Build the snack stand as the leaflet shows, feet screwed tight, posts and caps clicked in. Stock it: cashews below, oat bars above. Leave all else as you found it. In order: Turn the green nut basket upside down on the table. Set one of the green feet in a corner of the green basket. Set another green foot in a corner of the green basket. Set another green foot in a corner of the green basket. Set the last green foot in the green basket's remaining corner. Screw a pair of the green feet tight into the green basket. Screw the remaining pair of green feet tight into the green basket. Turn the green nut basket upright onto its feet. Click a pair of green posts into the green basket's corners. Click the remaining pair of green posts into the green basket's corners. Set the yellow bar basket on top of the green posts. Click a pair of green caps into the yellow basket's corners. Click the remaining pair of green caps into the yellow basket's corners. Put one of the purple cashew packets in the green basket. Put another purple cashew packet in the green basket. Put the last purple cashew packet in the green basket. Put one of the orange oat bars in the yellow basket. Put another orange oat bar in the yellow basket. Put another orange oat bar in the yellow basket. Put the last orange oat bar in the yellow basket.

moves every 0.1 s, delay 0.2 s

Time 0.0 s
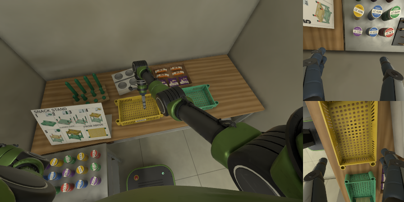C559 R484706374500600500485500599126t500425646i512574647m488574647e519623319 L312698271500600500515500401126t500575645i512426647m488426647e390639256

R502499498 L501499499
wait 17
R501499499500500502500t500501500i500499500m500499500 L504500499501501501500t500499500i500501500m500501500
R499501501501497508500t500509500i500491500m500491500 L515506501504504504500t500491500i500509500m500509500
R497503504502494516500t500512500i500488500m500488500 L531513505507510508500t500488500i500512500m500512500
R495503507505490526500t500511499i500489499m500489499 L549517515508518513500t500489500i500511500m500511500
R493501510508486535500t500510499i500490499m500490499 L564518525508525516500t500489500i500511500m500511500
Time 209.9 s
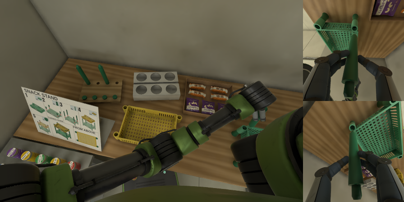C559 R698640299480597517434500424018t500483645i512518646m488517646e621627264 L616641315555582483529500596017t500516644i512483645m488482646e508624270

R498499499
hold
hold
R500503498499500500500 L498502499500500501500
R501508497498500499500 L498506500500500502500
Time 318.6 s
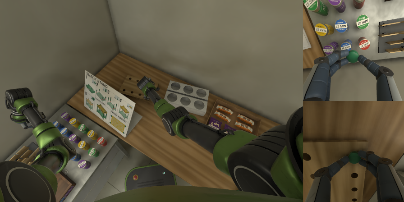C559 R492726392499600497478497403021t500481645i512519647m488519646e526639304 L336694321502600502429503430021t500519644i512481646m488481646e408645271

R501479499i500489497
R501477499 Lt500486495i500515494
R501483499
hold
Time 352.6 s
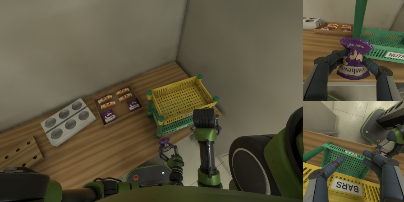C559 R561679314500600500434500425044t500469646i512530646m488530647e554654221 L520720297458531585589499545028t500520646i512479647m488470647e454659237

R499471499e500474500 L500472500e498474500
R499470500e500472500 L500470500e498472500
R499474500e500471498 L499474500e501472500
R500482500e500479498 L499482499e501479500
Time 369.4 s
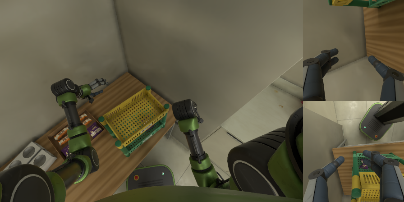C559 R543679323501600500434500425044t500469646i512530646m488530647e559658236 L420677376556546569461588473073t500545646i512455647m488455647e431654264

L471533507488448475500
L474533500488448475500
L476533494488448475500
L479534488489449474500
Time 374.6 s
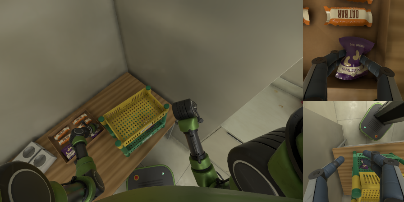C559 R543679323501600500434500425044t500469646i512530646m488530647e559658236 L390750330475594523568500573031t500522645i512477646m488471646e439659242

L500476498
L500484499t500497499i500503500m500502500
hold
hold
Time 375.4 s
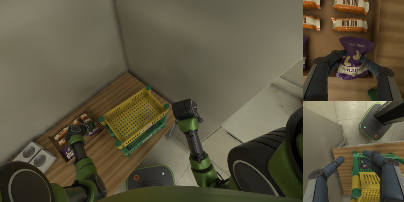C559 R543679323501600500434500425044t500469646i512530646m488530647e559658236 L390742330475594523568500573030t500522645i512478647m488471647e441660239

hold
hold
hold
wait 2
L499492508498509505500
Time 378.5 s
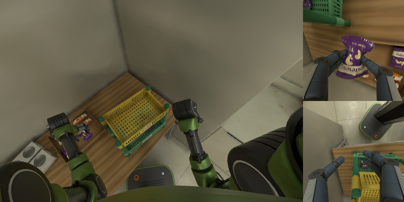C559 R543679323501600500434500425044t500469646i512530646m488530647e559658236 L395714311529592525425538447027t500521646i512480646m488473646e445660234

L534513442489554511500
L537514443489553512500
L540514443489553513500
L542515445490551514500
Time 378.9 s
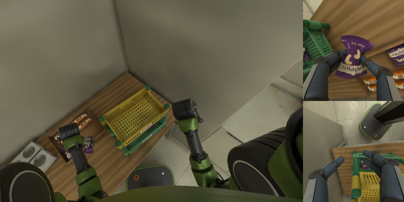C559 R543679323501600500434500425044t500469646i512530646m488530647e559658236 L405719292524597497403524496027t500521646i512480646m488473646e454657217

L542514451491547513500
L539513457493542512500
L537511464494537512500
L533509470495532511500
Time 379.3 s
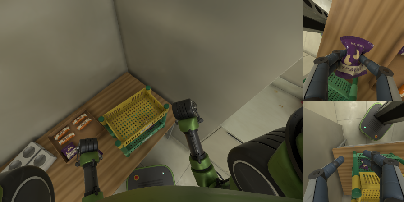C559 R542679323500600500434500425044t500469646i512530646m488530647e558658237 L418723275502597478413512547027t500521646i512480646m488473646e451650195

L530508476496528510500
L528507480496525509500
L527507482497524509500
L528506484497523510500
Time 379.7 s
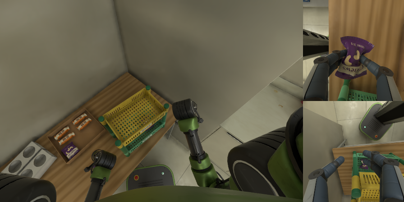C559 R543679323500600500434500425044t500469646i512530646m488530647e559658237 L429726266481595475433506574027t500521646i512480646m488473646e427645188

L529506486497522510500
L531505488498522511500
L532504489498522511500
L536504490498525513500
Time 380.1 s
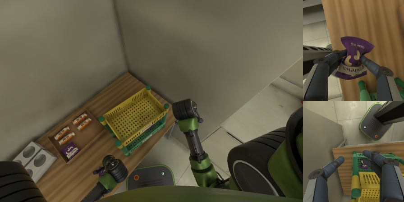C559 R543679323501600500434500425044t500469646i512530646m488530647e559658237 L437728261464591479454502589027t500521646i512480646m488473646e406646205

L545504492498529517500
L554503495499534521500
L565499503501538525500
L571495512502539528500
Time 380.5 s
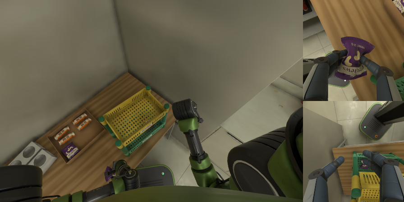C559 R543679323501600500434500425044t500469646i512530646m488530647e559658236 L449730259446583491481499598027t500521646i512480646m488473646e408652229

L573491524504538529500
L571487534506535529500
L566483544508531527500
L560480550509526525500
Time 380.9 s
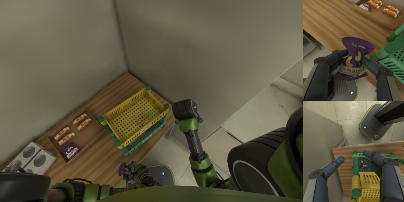C559 R543679323501600500434500425044t500469646i512530646m488530647e558658236 L470728264425563520524498597027t500521646i512480646m488473646e432659236

L549481549509521521500
L538483543508516516500
L523489529506511510500
L511494515503506505500
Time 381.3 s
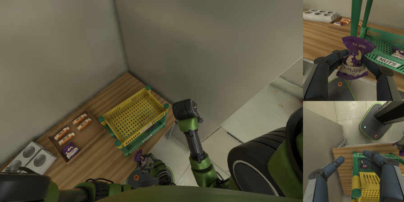C559 R542679323500600500434500425044t500469646i512530646m488530647e558658237 L488722280420538547551500586027t500521646i512480646m488473646e449659236

L503498505
hold
hold
hold
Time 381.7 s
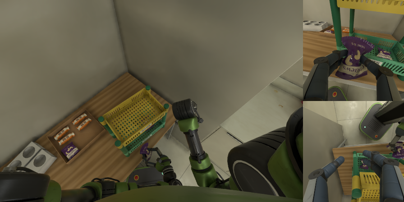C559 R542679323500600500434500425044t500469646i512530646m488530647e558658236 L492719286421531554557501582027t500521646i512480646m488473646e452659237

hold
hold
hold
hold
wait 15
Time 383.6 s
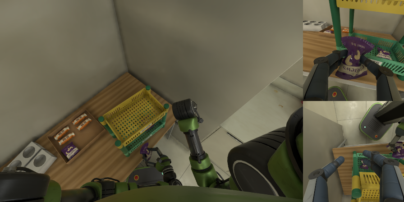C559 R542679323500600500434500425044t500469646i512530646m488530647e558658236 L492719286422531554557501582027t500521646i512480646m488473646e452659237

L494498506503500503500
L489496514506501507500
L481495523509501512500
L476494530511501515500
L473495535512502516500
L472497538512503515500
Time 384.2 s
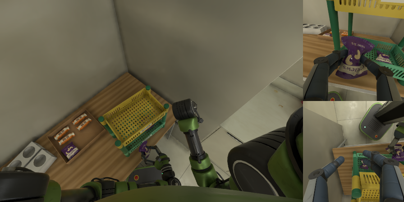C559 R542679323500600500434500425044t500469646i512530646m488530647e558658236 L489718291420521556557500582027t500521646i512480646m488473646e452659237

L472499539510504513500
L472502539508504511500
L471506538505505507500
L472510536502506503500
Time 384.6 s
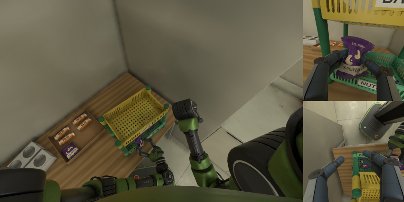C559 R542679323500600500434500425044t500469646i512530646m488530647e558658236 L480717303419501559559500581027t500521646i512480646m488473646e452659239

L474515532498507497500
L476519527493507492500
L480522521489507488500
L484522514486507485500
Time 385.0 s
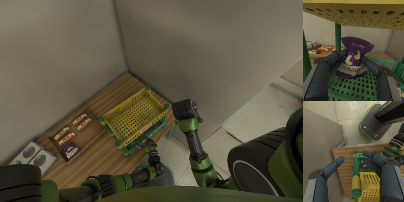C559 R542679323500600500434500425044t500469646i512530646m488530647e558658236 L471720315423498564564500577027t500521646i512480646m488473646e448659239

L488521508485507483500
L492520504484506483500
L494520501483505483500
L495519499483505483500
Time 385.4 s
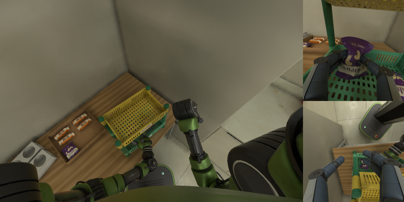C559 R543679323500600500434500425044t500469646i512530646m488530647e559658236 L466728320429520568569500572027t500521646i512480646m488473646e439660233

L496519498482504483500
L496518496482504483500
L497518495482504483500
L498517495483504484500
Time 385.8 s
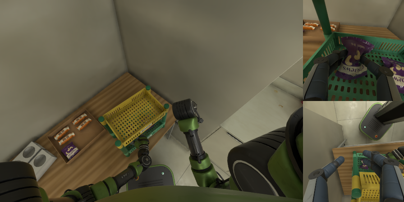C559 R543679323500600500434500425044t500469646i512530646m488530647e559658236 L465735320438545565573501569027t500521646i512480646m488473646e433659227

L499514496485503486500
L499511497488503488500i500501500m500501500
L500507498492502492500t500504500i500496500m500496500
Lt500515501i500485501m500489501
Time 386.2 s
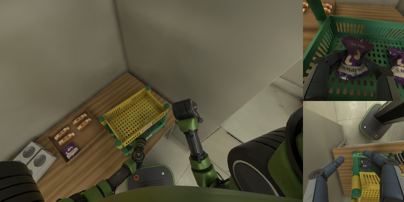C559 R543679323500600500434500425044t500469646i512530646m488530647e559658236 L464741319450566556575500566027t500521646i512480646m488473646e431658221

Lt500521500i500479500m500485500
Lt500518500i500482500m500488500
Lt500511499
hold
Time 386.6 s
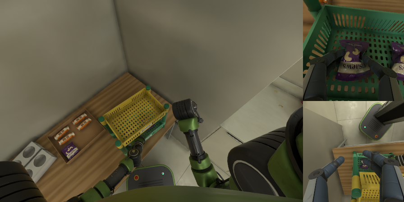C559 R543679323500600500434500425044t500469646i512530646m488530647e559658236 L465743319455571553576500565057t500537646i512464647m488462647e430657220

hold
L500499499501500501500m500499500
L500496500504499503500
L501492501507498507500
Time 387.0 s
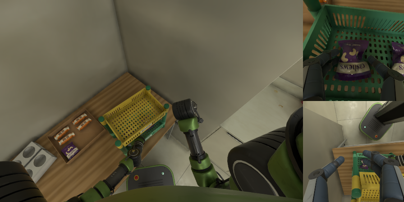C559 R543679323500600500434500425044t500469646i512530646m488530647e559658236 L464743319455571553576500565070t500544645i512458647m488458647e430657220

L502488502512498511500
L502484503516497514500
L503481503518497515500
L504479504519496516500
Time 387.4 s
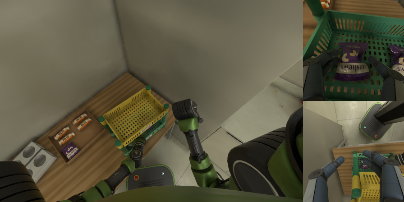C559 R543679323500600500434500425044t500469646i512530646m488530647e559658236 L464740319448563558575501566070t500544645i512458647m488457647e431658223

L504479502519496517500
L506479501519496517500
L507478499519496517500
L508478497518495518500
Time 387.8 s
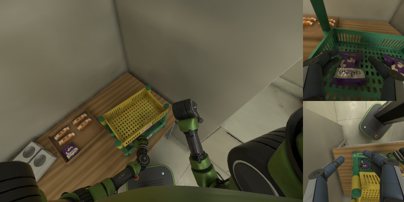C559 R543679323500600500434500425044t500469646i512530646m488530647e559658236 L465733320436540566572500569070t500544645i512458647m488457647e435659230

L510476493518494518500
L513476488517493518500
L518475480514493515500
L523476472511492512500
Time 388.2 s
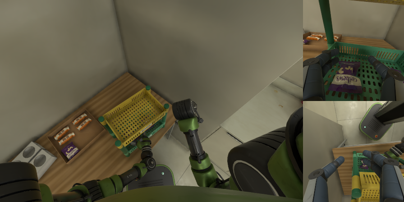C559 R543679323500600500434500425044t500469646i512530646m488530647e559658236 L467726320428512568568500573070t500544645i512457647m488457647e444660236

L527480464505492506500
L530485458500493500500
L531491454495494494500
L531496452492495489500
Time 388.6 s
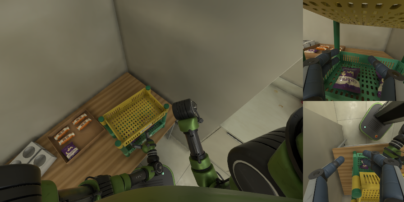C559 R542679323500600500434500425044t500469646i512530646m488530647e558658236 L475718311422496562562500578070t500544645i512457647m488457647e451659239

L531500453489496485500
L531504455487497482500
L527506461487498483500
L522506469488498485500
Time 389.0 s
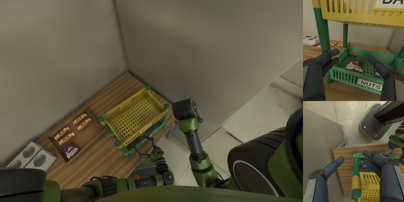C559 R542679323500600500434500425044t500469646i512530646m488530647e558658236 L485717296419511558558499581070t500544645i512457647m488457647e452659237

L514504480492499490500
hold
hold
hold
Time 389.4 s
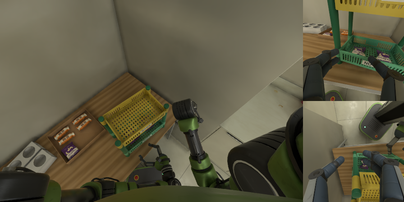C559 R542679323500600500434500425044t500469646i512530646m488530647e558658237 L492719287422529555557500582070t500544645i512457647m488457647e451659237

L500500499
hold
L497492499502498499500t500502500i500498500m500498500
L493478498506496497500
L486460497512493495500i500498500m500498500
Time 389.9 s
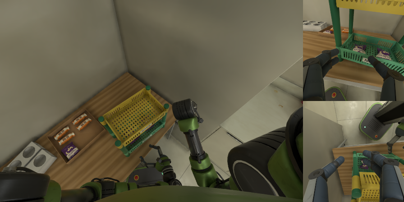C559 R542679323500600500434500425044t500469646i512530646m488530647e558658236 L492719286422531554557500582070t500544645i512457647m488457647e451659237

L479442496518490492500
L474430497522488490500
L471423498525486488500
L469421500528486485500
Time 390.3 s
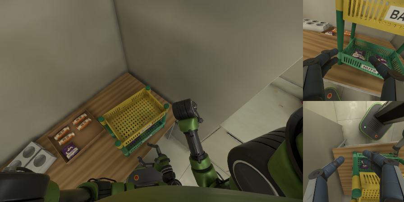C559 R542679323500600500434500425044t500469646i512530646m488530647e558658236 L488706286420529552550486585074t500546645i512456647m488456647e443660236

L468420503530485482500
L466422507532485478500
L464424511534485474500
L462430517535485470500
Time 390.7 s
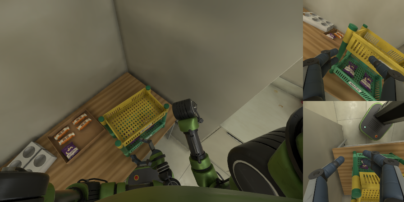C559 R543679323500600500434500425044t500469646i512530646m488530647e559658236 L479682286417529548531453583074t500546645i512456647m488455647e434659235

L461439523536485466500
L461451529537485463500
L461464534536485461500
L461477538536485461500
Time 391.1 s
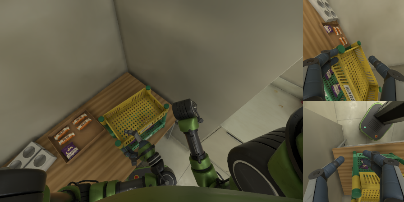C559 R543679323500600500434500425044t500469646i512530646m488530647e559658236 L467661292421540547497421561074t500546645i512456647m488455647e429658232

L460488541535484460500
L458497541535483461500
L455504540535481461500
L451510537535478463500
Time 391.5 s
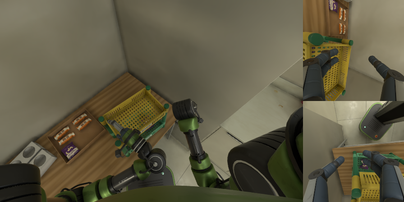C559 R543679323500600500434500425044t500469646i512530646m488530647e559658236 L455654304433553552452416524074t500546645i512456647m488455647e429658227

L447513533535476464500
L443515527536474467500
L439516520537472469500
L436517512538471471500
